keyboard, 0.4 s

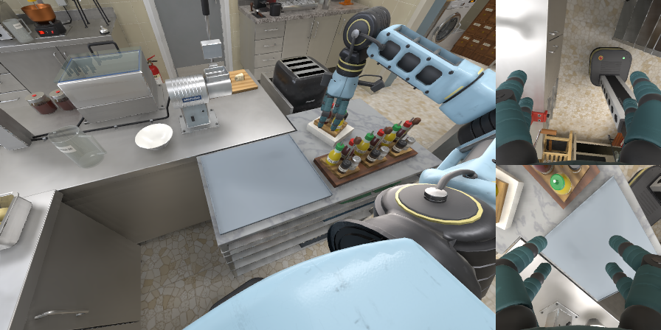R 246 345 456, 0 100 0, -34 0 -94, 69, tips 19 -43 131, 19 42 131, -19 42 131, -19 -43 131. L -464 255 10, 0 100 0, 87 0 50, 112, tips 19 66 131, 19 -66 131, -19 -66 131, -19 66 131. Base. Head -30 52. Camera 612, 0 79 61, 100 0 0

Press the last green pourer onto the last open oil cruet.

R> a9 f1 s2
